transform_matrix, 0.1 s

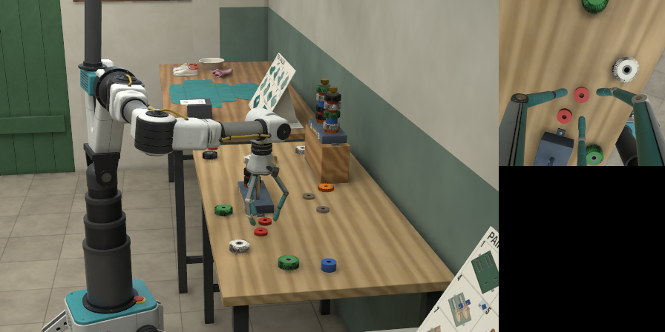R 355 -497 55, 0 0 -100, -88 47 0, 68, tips 0 -40 199, 35 20 199, -35 20 199. Base. Camera -484 -2219 917, 40 85 -34, 91 -42 0
matrix: -0.469 -0.883 -0.003 0.355 -0.883 0.469 0.001 -0.497 0.000 0.003 -1.000 0.055; gripper: 0.068; thumb: 0.000 -0.040 0.199; index: 0.035 0.020 0.199; middle: -0.035 0.020 0.199
base: 0.000 0.000 0.000

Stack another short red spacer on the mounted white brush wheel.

matrix: -0.469 -0.883 0.000 0.355 -0.883 0.469 -0.001 -0.498 0.000 0.000 -1.000 0.052; index: 0.035 0.021 0.199
